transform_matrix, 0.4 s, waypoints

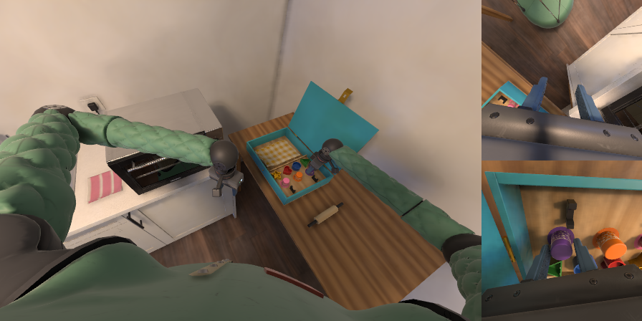R 749 -268 59, 10 14 -99, -79 61 1, 41. L 441 120 263, 0 0 -100, 30 96 0, 50. Base. Camera 137 13 872, 59 11 -80, 18 -98 0
right matrix: -0.605 -0.790 0.101 0.749 -0.778 0.613 0.139 -0.268 -0.172 0.005 -0.985 0.059; gripper: 0.041
left matrix: -0.955 0.297 0.000 0.441 0.297 0.955 -0.002 0.120 -0.001 -0.002 -1.000 0.263; gripper: 0.050
base: 0.000 0.000 0.000

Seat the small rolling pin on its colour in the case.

right matrix: -0.681 -0.724 0.110 0.737 -0.714 0.690 0.123 -0.272 -0.165 0.006 -0.986 0.100; gripper: 0.042
left matrix: -0.955 0.297 0.000 0.442 0.297 0.955 -0.002 0.120 -0.001 -0.002 -1.000 0.263
